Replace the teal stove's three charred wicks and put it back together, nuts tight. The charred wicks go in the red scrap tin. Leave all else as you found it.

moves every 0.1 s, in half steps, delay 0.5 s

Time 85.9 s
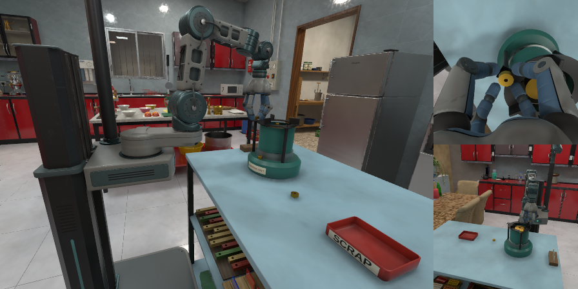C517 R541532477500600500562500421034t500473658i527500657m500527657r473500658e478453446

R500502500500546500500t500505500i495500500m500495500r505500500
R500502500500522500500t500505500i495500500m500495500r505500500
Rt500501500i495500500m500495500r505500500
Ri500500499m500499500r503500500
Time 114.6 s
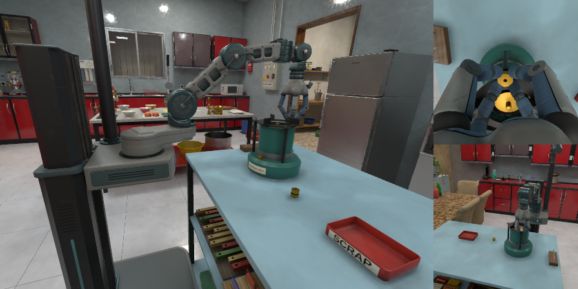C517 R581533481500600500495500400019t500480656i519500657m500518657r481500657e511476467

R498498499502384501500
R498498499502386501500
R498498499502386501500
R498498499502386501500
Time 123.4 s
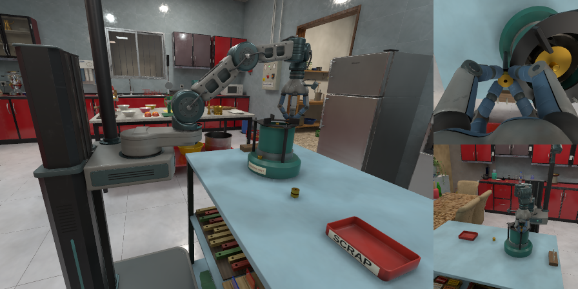C517 R581532481500600500402500522020t500480657i519500657m500519657r480500657e519476453

R500498500501604498500m500502500
R500500500500612500500
R501500498500614500500
R499500502500614500500t500499500
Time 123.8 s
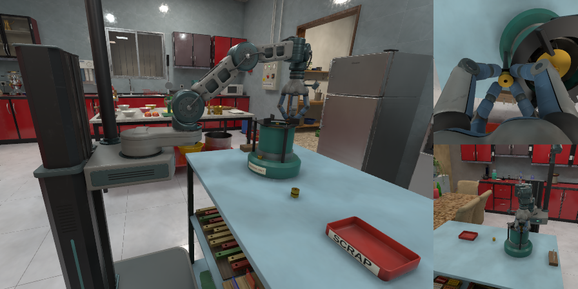C517 R581532481500600500408500539030t500475657i525500657m500525657r475500657e519476454

R500500500500616500500
R499502497500616500500
R498500499500616500500
R500500500500616500500
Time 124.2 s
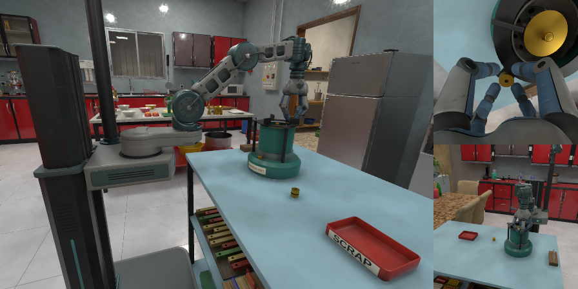C517 R581532481500600500461500592034t500474658i527500657m500527657r473500657e518476454

R500500500500614500500
R498502499500614500500
R498502499500616500500
R500500500500616500500
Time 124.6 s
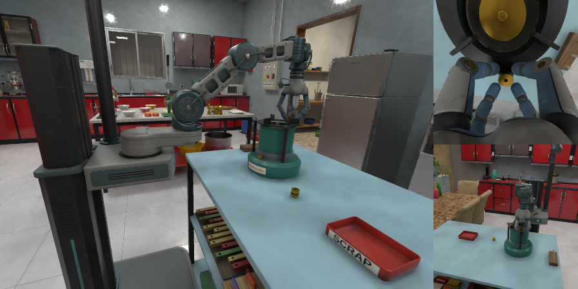C517 R581532481500600500542500591035t500473658i527500657m500527657r473500657e519476454

R500500500500616500500
R500500500500614500500
R500500500500614500500
R500498500500614500500
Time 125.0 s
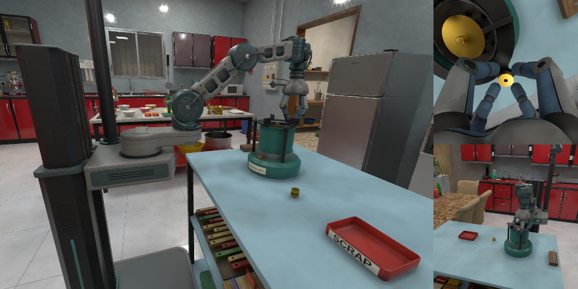C517 R581532481500600500595500531035t500473658i527500657m500527657r473500657e518476455

R500498500500614500500e485504524
R500498500498614499500
R502498501498614499500
R501498503498612499500
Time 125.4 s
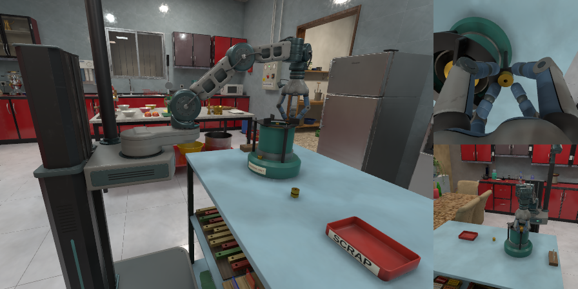C517 R581533481499600500587500451035t500473658i527500657m500527657r473500657e516476459

R502496501498604499500
R502496501500588500500t500505500i495500500m500496500r505500500
R502498501501562498500
R502500501501538498500t500505500i495500500m500496500r505500500
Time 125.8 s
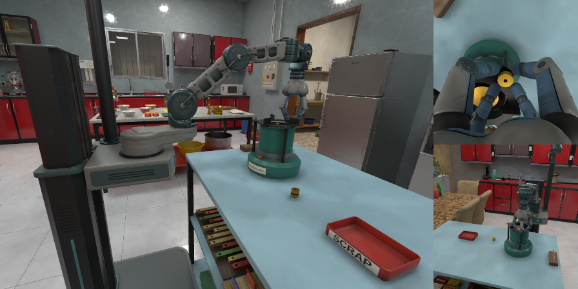C517 R581533481499600500523500403035t500473658i527500657m500527657r473500657e512476464

R500502500500518500500t500506500i495500500m500496500r505500500
R500502500t500505500i495500500m500496500r505500500
Rt500501500i499500500m500499501r501500500
Rt500505497i492500496m500493497r508500496
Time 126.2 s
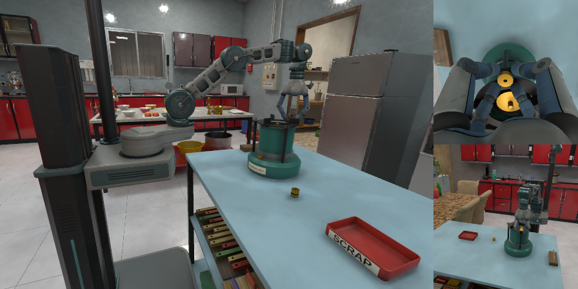C517 R581532481500600500461500408029t500476658i524500658m500524657r476500658e511477469

Rt500511494i483500491m500484492r517500491
R501502498500488500500t500517491i475500486m500476486r525500486
R501500498500474500500m500478487
R501498498500448500500t500515492i477500487r523500487e500490485
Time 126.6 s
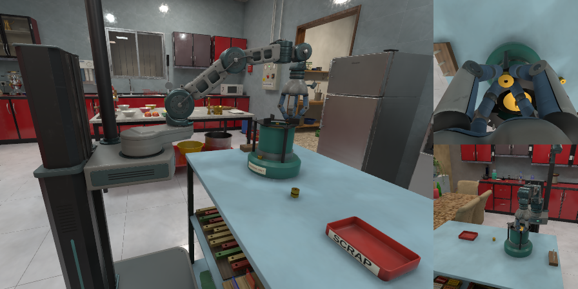C517 R581532481500600500453500412023t500479658i521500658m500522658r479500658e511478469

R501498498500424500500m500479488
R501498498500404500500
R501498498501392498500e510496474
R501500498501386498500
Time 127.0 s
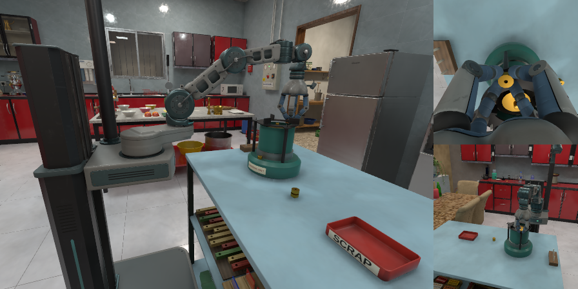C517 R581533481500600500461500408020t500481657i519500657m500520657r481500657e511478469

R501500498502384501500
R501498498502384501500
R501500498502384501500
R501500498501384498500
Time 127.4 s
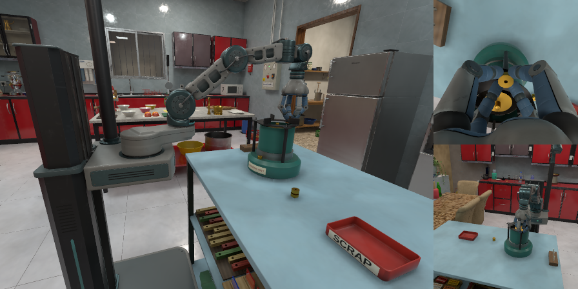C517 R581533481500600499524499403019t500481657i519500657m500520656r480500657e513477465

R501500498500384500500
R501500498502384501500
R501500498502384501500
R500500500502384501500
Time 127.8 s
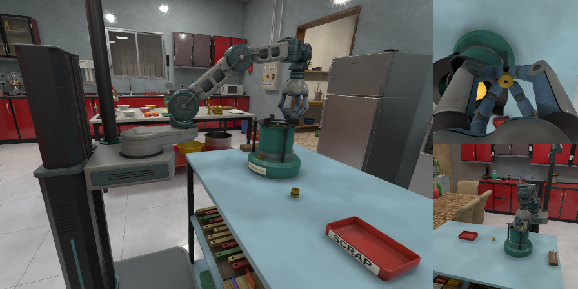C517 R581533481500600500588500452019t500481657i519500657m500520656r480500657e516476459

R500500500500384500500
R500500500500384500500
R500500500500384500500
R500500500500386500500
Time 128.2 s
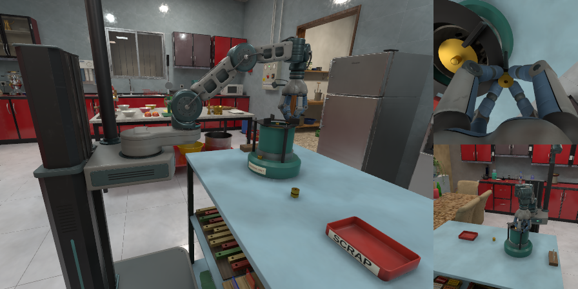C517 R581533481500600500595500532019t500481657i519500657m500520656r481500657e518476455

R500500500500386500500
R500500500500384500500
R500500500500384500500
R502500501500384500500
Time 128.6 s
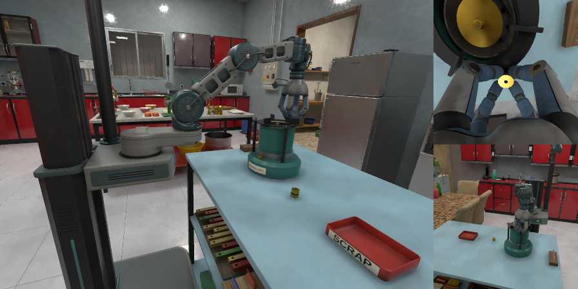C517 R581533481500600500540500591019t500481657i519500657m500520656r481500657e519476454

R500500500500384500500
R500500500500392500500
R500500500500402500500
R500500500500424500500
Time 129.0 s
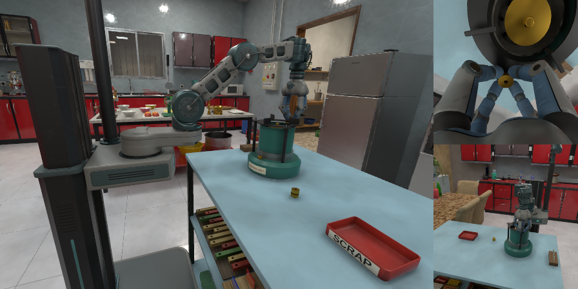C517 R581533481500600500460500592019t500481657i519500657m500520656r481500657e519476453

R500500500500448500500
R500498500500472500500
R500496500500488500500
R500494500
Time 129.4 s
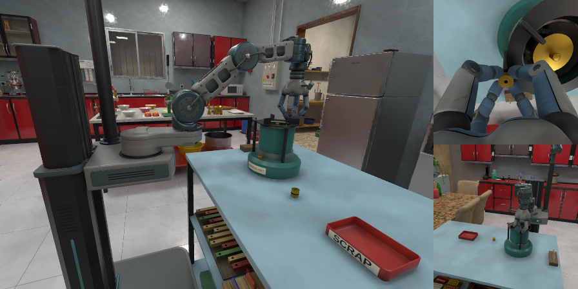C517 R581533481500600500408500538019t500481657i519500657m500520656r481500657e519476453

R500492500
hold
hold
hold
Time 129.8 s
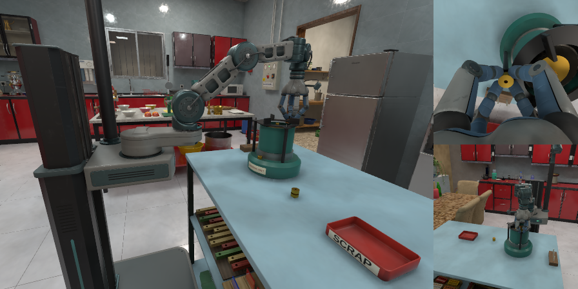C517 R581532481500600500401500513019t500481657i519500657m500520656r481500657e518476454

Rt500514493
hold
R501498503
R502498505
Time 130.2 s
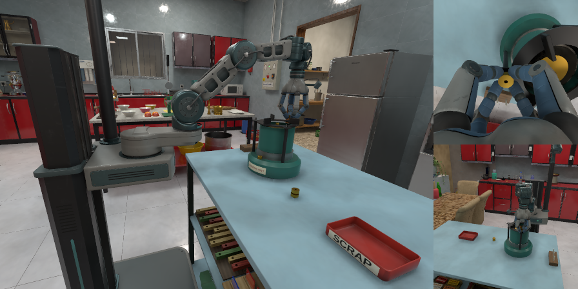C517 R581532481500600500401500513019t500481657i519500657m500520656r481500657e518475454

R501498507502500501500e484490511
R502498505e479486513
R501498503e481488513
R500498500498500499500e488492512
R498498499e490494508
hold
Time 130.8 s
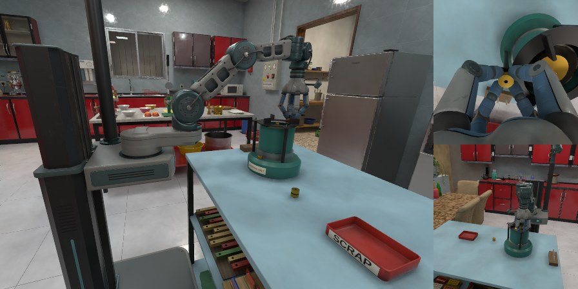C517 R581531481499600500401499514019t500481657i519500657m500520656r481500657e516474455

Rt500511495i481500489m499482490r520500489
R500500500
hold
hold
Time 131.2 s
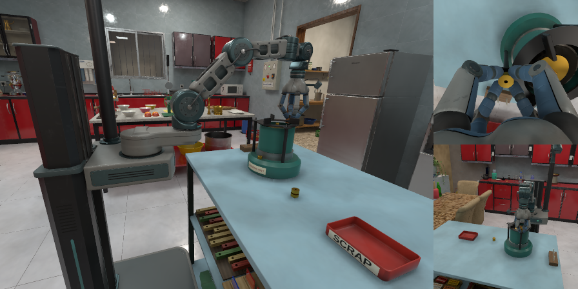C517 R581532481499600500401499514019t500481657i519500657m500520656r481500657e514472457

R500488500t500510495i482500491m499484491r518500490
R499474497t500508496i485500492m499487493r515500492
R499454488500508500500t500507497i487500494m499489494r513500493
R499442478500520500500t500506498i489500495m499490496r512500495
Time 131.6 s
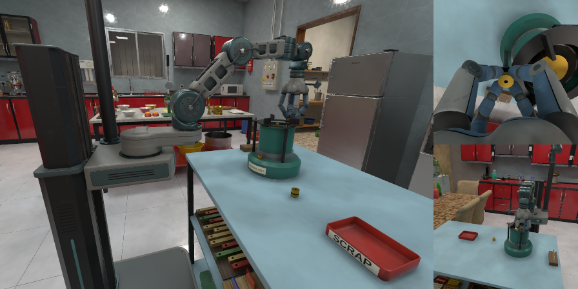C517 R581531481500600500401500514020t500481657i519500657m500520656r481500657e513472457

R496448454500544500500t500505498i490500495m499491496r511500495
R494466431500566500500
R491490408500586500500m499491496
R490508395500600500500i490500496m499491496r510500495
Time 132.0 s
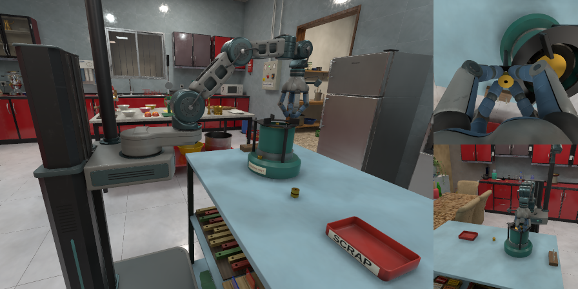C517 R581528481500600500401500514020t500481657i519500657m500520656r480500657e514472457

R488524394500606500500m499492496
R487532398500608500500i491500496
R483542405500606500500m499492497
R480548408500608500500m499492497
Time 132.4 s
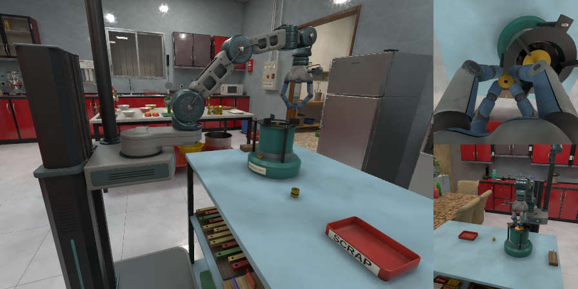C517 R580519470500600500413500548021t500481657i520500657m500520656r480500657e511468452

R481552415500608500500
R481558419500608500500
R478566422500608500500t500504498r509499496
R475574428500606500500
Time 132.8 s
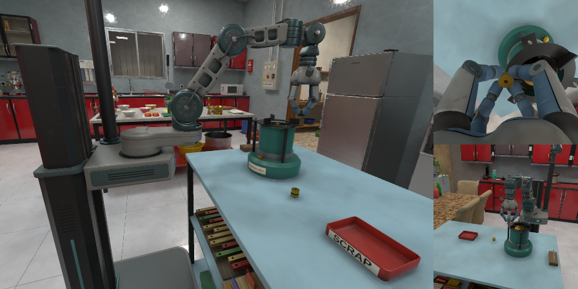C517 R578524448500600500470500595021t500481657i520500657m500520656r480500657e506463444

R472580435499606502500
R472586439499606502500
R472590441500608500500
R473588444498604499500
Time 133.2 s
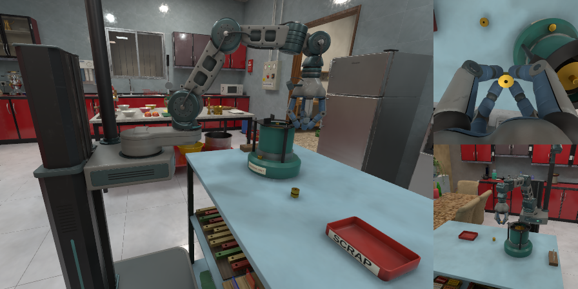C517 R575536431500600500545500589021t500481657i520500657m500520657r480500657e503462438

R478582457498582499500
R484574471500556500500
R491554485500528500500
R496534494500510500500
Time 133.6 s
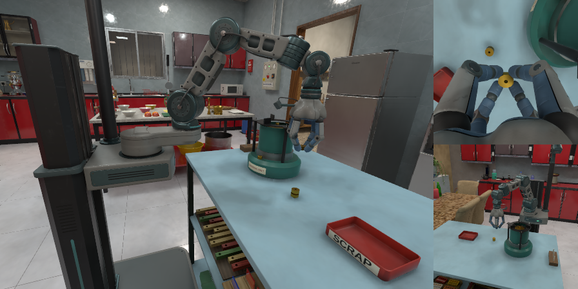C517 R569553417500600500595500533021t500480657i520500657m500520657r480500657e504464434

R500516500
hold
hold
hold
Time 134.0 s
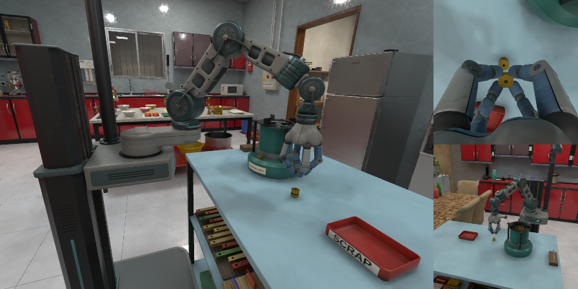C517 R565570409500600500598501480021t500480657i520500657m500520657r480500657e508468430

R500508500
R500516500
R500526500
R500528500
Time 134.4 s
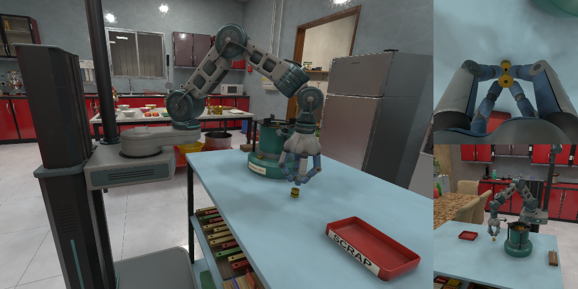C517 R565573408500600500598500478021t500480657i520500657m500520657r480500657e509469430

R500526500
R500518500t500503499i493499497m500494497r507499497
R500508500t500501500i498500499m500498499r502500499
Rt500499500i501500500m500501500r499500500
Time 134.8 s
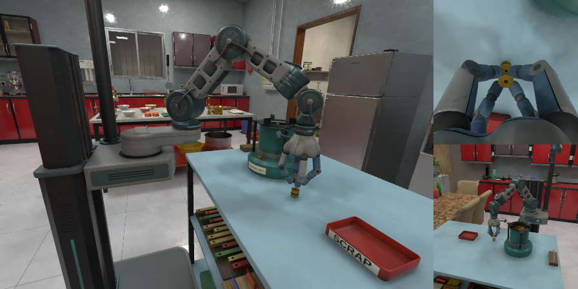C517 R565576408500600500598500479021t500480657i520500657m500520657r480500657e510470429

Rt500497500i503500500m500503500r497500500
Rt500495500i505500500m500505500r495500500
Rt500492500i508500500m500508500r493500500
Rt500494500i506500500m500505500
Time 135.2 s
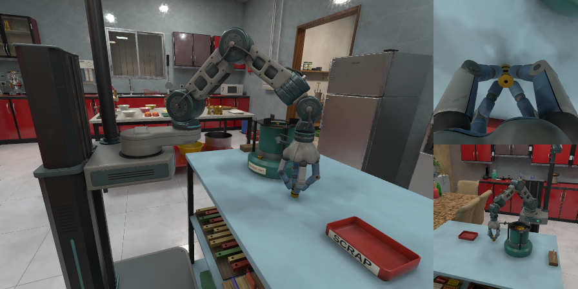C517 R565580408500600500598500479022t500480657i520500657m500521657r480500657e511471429

Rt500497500
Ri501500500
Rm500500501
hold
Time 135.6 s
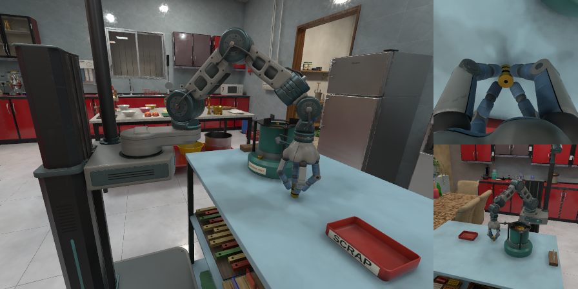C517 R565580408500600500598500479032t500475657i525500657m500526657r475500657e511471429

hold
R500490500
R500476500
R499454502
R499432502500498500500
R496412509500494500500
R495400515500488500500e459470528
